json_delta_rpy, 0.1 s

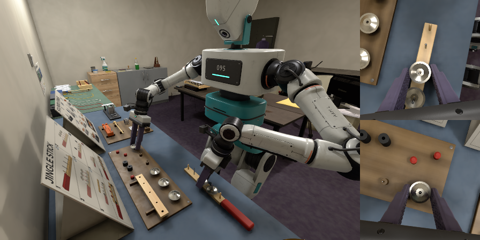R 489 -228 811, 30 4 -95, 15 -99 0, 43. L 362 155 803, 12 -31 -94, -94 -35 0, 44. Base. Camera 716 539 1283, -50 -76 -40, -83 56 -1

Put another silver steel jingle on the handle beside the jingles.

{"right": {"position": {"x": -0.2, "y": 1.0, "z": 11.9}, "grip": 0.27}, "left": {"position": {"x": 0.0, "y": 0.0, "z": 3.9}, "grip": 0.44}}
